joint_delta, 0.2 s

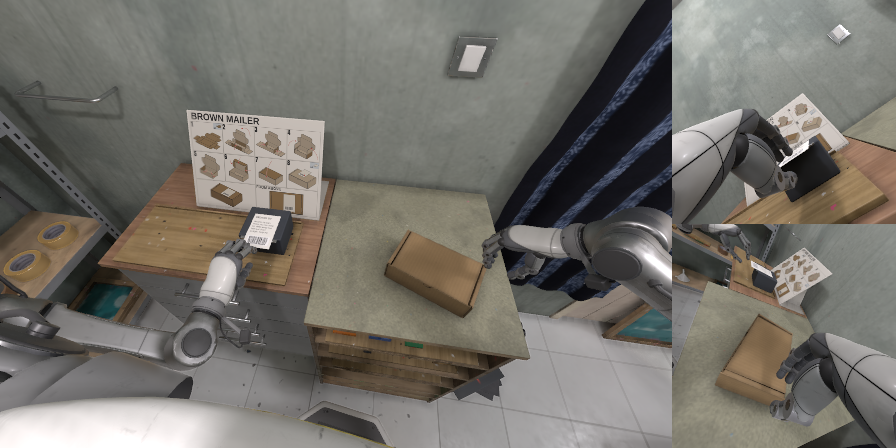R joints 23 62 -29 123 74 -63 -13, 537 -260 998, 0 1 -100, 48 88 1, 33, tips 14 25 134, 24 74 136, 6 75 135, -11 76 132. L joints 11 71 -83 120 -70 -83 129, 430 328 958, 76 8 -64, -64 -7 -77, 23, tips 15 -31 134, 25 -70 136, 7 -70 135, -11 -71 131. Torso joints 846. Base. Head 15 50. Camera 129 20 1540, 62 17 -77, 26 -97 0

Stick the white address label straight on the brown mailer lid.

R500500500500500500500497t500501500i500501500m500500500r500500500 L500501500503503500497501t500500500i500500500m500500500 B500500500
